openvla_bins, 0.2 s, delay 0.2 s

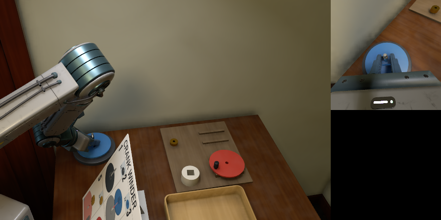R -251 107 1203, 43 18 89, 78 41 -46, 21. Base. Camera 924, 3 -76 -65

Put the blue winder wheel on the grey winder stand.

129 128 129 128 128 128 1 128 128 128
